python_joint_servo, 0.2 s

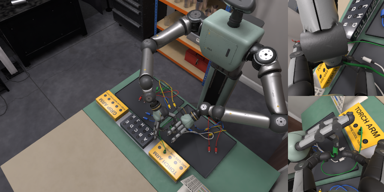R joints 80 18 -81 68 -61 20 166, 616 85 152, -7 69 -72, 90 -27 -34, 27, tips 0 -22 127, 23 102 130, 0 22 131, -23 102 130. L joints 64 51 -92 120 -5 -52 122, 619 97 129, 82 -29 -50, -58 -41 -70, 7, tips 0 11 128, 23 -89 140, 0 -13 129, -23 -79 145. Torso joints 804. Base. Camera 1116 421 1271, -39 -44 -81, -73 68 -1
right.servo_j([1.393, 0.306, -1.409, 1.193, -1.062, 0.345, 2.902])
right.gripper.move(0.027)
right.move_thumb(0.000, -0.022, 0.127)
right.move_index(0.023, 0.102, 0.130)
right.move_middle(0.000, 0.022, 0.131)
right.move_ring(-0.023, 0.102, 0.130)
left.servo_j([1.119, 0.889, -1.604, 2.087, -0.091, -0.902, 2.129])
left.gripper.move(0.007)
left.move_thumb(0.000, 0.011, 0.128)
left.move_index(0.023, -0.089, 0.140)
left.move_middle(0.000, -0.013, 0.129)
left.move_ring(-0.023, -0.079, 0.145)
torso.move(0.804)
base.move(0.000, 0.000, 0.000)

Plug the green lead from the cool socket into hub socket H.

right.servo_j([1.356, 0.295, -1.377, 1.201, -1.074, 0.277, 2.898])
right.gripper.move(0.022)
right.move_thumb(0.000, -0.022, 0.130)
right.move_index(0.023, 0.103, 0.129)
right.move_middle(0.000, 0.017, 0.131)
right.move_ring(-0.023, 0.103, 0.129)
left.servo_j([1.120, 0.884, -1.602, 2.085, -0.097, -0.906, 2.133])
left.gripper.move(0.000)
left.move_thumb(0.000, -0.005, 0.117)
left.move_index(0.023, -0.090, 0.140)
left.move_middle(0.000, 0.013, 0.111)
